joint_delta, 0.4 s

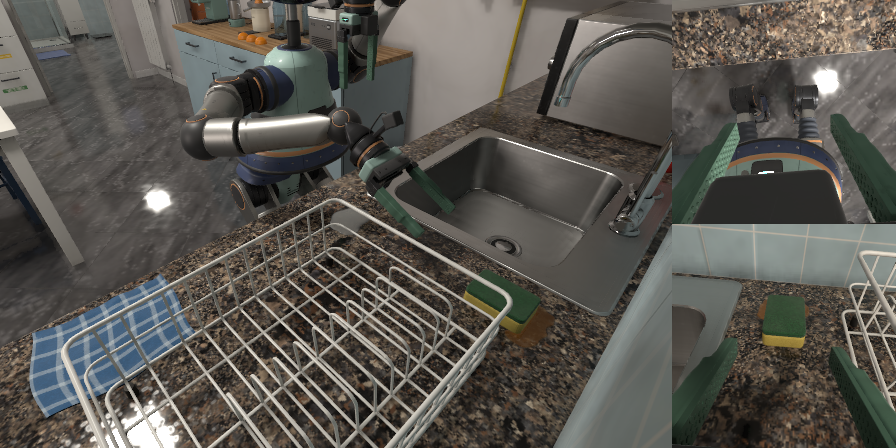R joints 95 45 -85 84 -134 51 54, 706 -259 1012, 90 1 -43, 0 -100 -1, 80. L joints 143 -3 -101 65 143 -101 69, 342 -58 1119, 0 0 -100, 0 -100 0, 80. Torso joints 220. Camera 957 -718 1380, -58 55 -61, 69 72 -1

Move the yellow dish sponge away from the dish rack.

R438434500369425393520500 L500500500501500500501500
